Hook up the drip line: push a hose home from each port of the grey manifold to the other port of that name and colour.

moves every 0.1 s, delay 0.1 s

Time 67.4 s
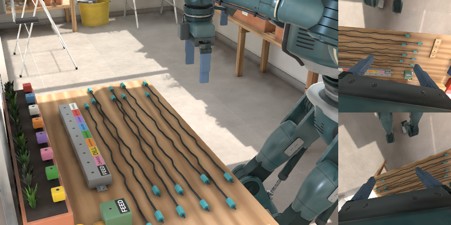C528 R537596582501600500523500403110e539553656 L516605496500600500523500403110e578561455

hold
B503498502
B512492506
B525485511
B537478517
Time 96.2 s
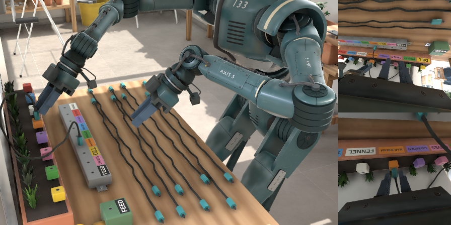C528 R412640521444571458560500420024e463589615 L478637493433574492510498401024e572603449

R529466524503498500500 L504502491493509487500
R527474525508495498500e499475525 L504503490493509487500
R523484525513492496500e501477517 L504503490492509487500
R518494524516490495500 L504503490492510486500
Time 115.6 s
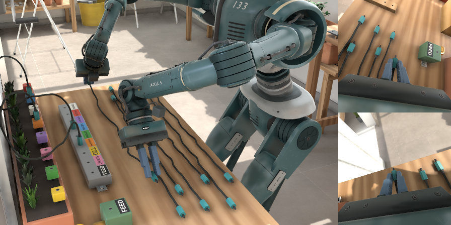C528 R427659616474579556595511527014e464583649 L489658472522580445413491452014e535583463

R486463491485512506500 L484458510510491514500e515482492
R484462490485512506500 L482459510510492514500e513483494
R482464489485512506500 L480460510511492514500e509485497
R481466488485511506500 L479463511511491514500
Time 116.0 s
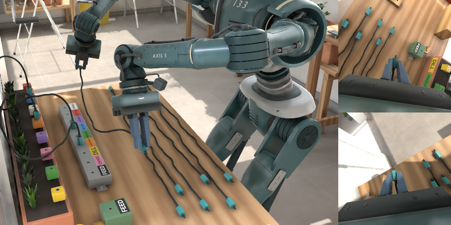C528 R421644612476587543597523507013e466577654 L482641477511591459422482439014e540576461

R480466487485511507500 L477465514510491514500
R480468487485512507500 L476469518510492514500
R480471486485512507500 L473472523510492515500
R480473486486512506500 L472476527510491514500
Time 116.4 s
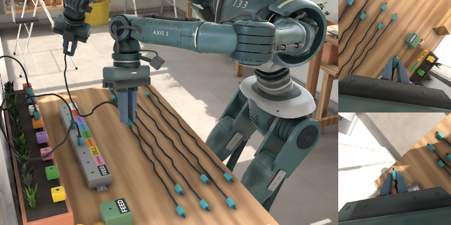C528 R412630607473592528593532484013e467574654 L472627483496597474435478427014e540572461

R481477485486511506500 L470481531510491514500
R481479485485511507500 L468484535511492514500e488496510
R481481484485511507500e500495497 L467488540511492514500e485496513
R481483484485511507500e500495496 L466490543510492514500
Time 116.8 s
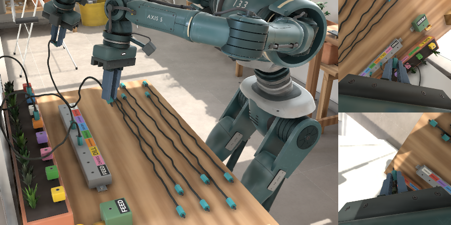C528 R405622601469594515587534465013e467573653 L461620495481597486448478418014e537571464

R481486484485512506500 L465494545509492514500
R481488484485512506500 L465497546510492514500
R482490483485511506500 L465499547510492514500
R482491482485511507500 L466501547509492513500e478505523
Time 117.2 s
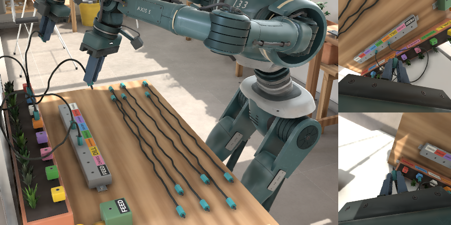C528 R396615593461592499575531441013e466572650 L445617516461592497464482408014e526572474

R483493482485512507500 L467503548509492513500e478505525
R483494483485512507500 L468506549509493513500e478507527
R485496484486511507500 L471510547508493512500e479510528
R486496484485511507500 L473514547508493511500e480513529
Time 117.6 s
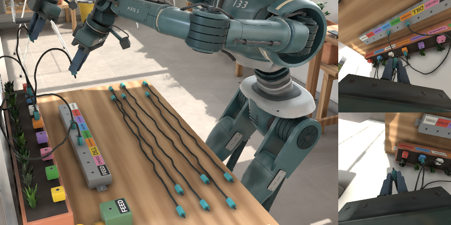C528 R389612586451586488560523423013e465574648 L432619536446584503478489403014e516575485

R489499485485511506500 L477522545507494510500e482515529
R492503486485511506500 L481531540506495509500
R496514488486511506500 L485540532505496507500
R499529490487510506500 L488546524504497506500
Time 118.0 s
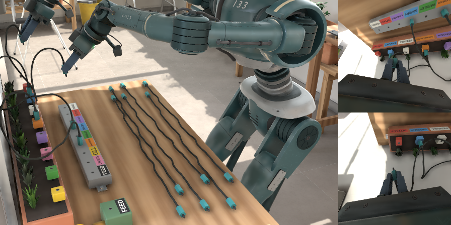C528 R385612580441578479545511411013e465577649 L423629554435575506487497401014e510583497

R501542493490508505500e499519508 L492547517502498504500
R501544496493505503500e499518505 L495544510501499503500
R501539497496503501500e499515501 L498539506501499502500
R500533499498501501500 L499532502
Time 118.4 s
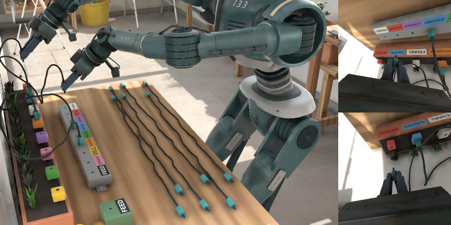C528 R385626577434572476536502407013e464583651 L420645561431572507490499401014e508592502

R500525499 L500524501
R500518500499500500500 L500516500
R500510500 L500510500
hold
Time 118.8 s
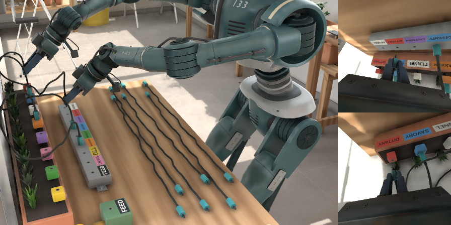C528 R385638577434571475534500406013e464589651 L420656562430571507490500400014e508599504

hold
hold
hold
R500504500 L500504499
R500508500501501499500 L501509499
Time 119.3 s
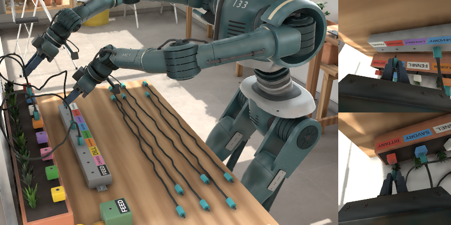C528 R385638577434571475534499406013e464589651 L420657562430571507490500400014e508600504

R500511499 L501511500
R500509499 L500510500501500500500
R500510500 L500510500e500502501
R500512500500500499500 L500510499
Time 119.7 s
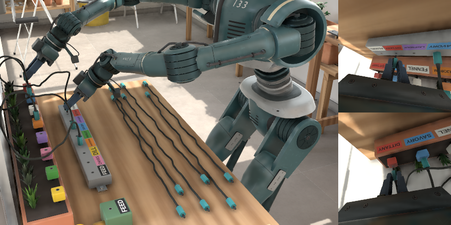C528 R385642577434571477534500406013e464591650 L420661562430571507490501400014e508602504

R501509500 L500506500500500499500
R500507501501500499500
hold
hold
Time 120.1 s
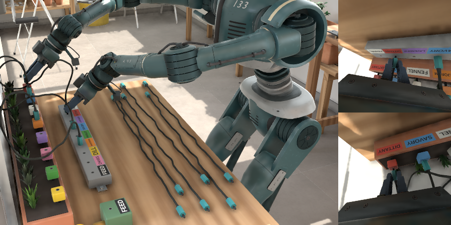C528 R385644577434571476534500406013e464592650 L420663562430571508490501400014e508602505

hold
hold
R500515501501500497500 L501511499500499498500
R501523501502500496500 L501518498500499497500
R501531501503501495500e499507492 L501525498500499495500
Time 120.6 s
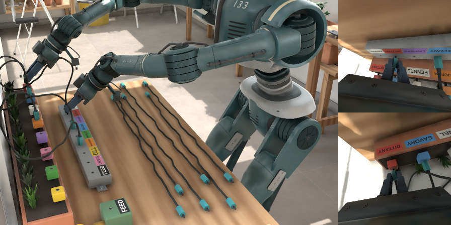C528 R385644577434571476534500406013e464592650 L420663562430571507491501400014e508603505

R501539501503501493500e499509491 L502531498500499493500
R501540502503500492500e499509492 L502530498
R501534502 L502526498
R501521501502499495500 L501516498499500496500
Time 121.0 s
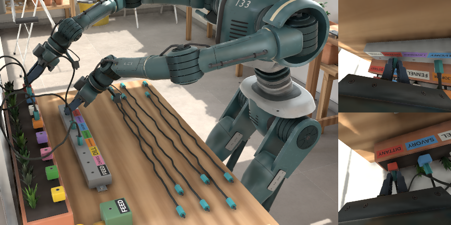C528 R385646577433571476533500406014e463592648 L420665562430571507491502400014e508604506

R501508500502499498500 L501506499499500498500
R501501500501499498500 L501501500499501499500
R501497500501499499500 L500497500
R501496500 L500497499499500500500
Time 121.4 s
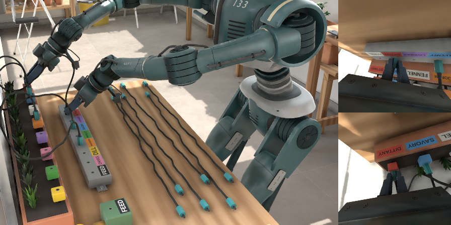C528 R385646577434571476534500406014e464592650 L420665562430571507491501400014e508604505

hold
R501496499500500500500
hold
R501496500500500500510 L501497499500500501510
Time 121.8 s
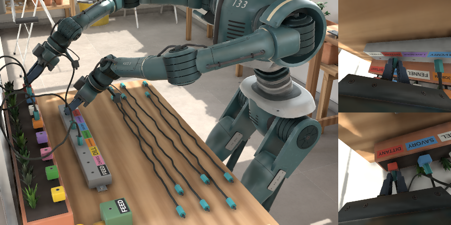C528 R385646577434572476534500406014e464592650 L420665562430571507491501400014e508603505

hold
L501497500
hold
R501500501 L501500500
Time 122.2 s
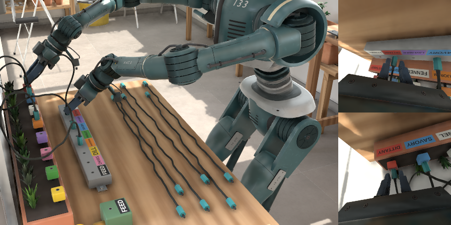C528 R385645577434571476534500406024e464592650 L420664561429570507490501400024e508603504

R510490504 L509493497499500499500
R520478507 L518484494498501497500
R530468511501500500500 L527478488496504494500
R535466513503498499500e510480526 L532477481494506492500e508471471
